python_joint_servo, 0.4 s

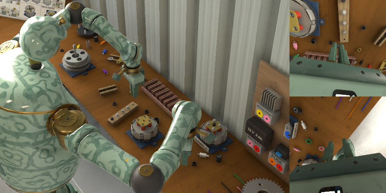R joints 107 82 -96 118 -124 111 44, 401 -402 152, -1 0 -100, -71 -71 0, 26. L joints 112 14 -111 95 125 -85 96, 476 32 109, 0 0 -100, 9 100 0, 8. Torso joints 288. Base. Camera -287 -1234 1363, 41 64 -65, 82 -57 -4
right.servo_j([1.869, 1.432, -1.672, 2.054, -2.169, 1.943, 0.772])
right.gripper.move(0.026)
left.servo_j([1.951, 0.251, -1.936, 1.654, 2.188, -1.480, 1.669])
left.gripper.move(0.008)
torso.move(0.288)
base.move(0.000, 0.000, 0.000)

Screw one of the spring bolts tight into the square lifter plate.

left.servo_j([2.086, -0.049, -1.995, 1.472, 2.391, -1.414, 2.308])
left.gripper.move(0.000)
